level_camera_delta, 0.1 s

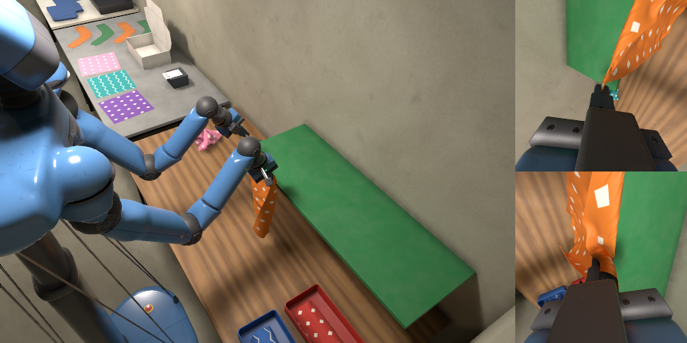R 66 969 896, 35 91 22, 78 -41 48, 6. L -31 890 1070, 55 77 33, -65 64 -40, 2. Base. Camera 1348, 1 72 70, 100 -2 0

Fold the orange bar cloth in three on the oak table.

R499501500503508502494 L500500500500500500498 B500500500
